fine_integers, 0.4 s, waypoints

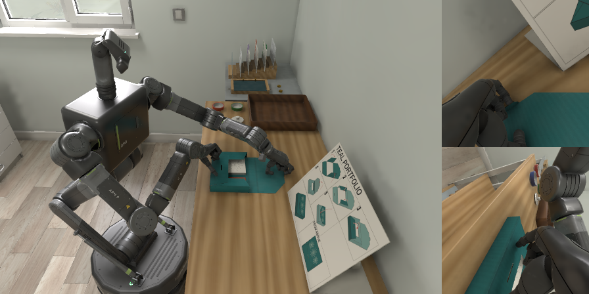R 384 171 47, 55 20 -81, -34 94 0, 64, tips 17 -9 122, 16 96 126, 6 44 75, -10 40 66, -21 39 60. L 640 265 -1, 4 2 -100, -93 -36 -5, 27, tips 16 -18 106, 16 -77 108, 6 -43 74, -10 -40 66, -21 -39 60. Base. Camera 771 -752 907, -30 74 -61, 93 38 1
38387,17112,4738,-4319,24783,1452,6390,1719,-906,12237,1553,9617,12615,625,4352,7454,-957,4048,6641,-2124,3911,5970,64024,26478,-119,-25572,17586,-440,2686,1581,-1845,10643,1594,-7713,10784,606,-4348,7394,-983,-4027,6630,-2125,-3924,5986,0,0,0

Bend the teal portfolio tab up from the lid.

38295,17094,4473,-4302,24799,1493,6340,1802,-794,12274,1653,9617,12615,627,4360,7378,-962,4040,6612,-2061,3897,6009,63098,26099,-319,-25826,17733,-91,2853,1578,-1758,10692,1574,-7532,10739,573,-4364,7402,-993,-4030,6670,-2110,-3929,5992,21,-9,8
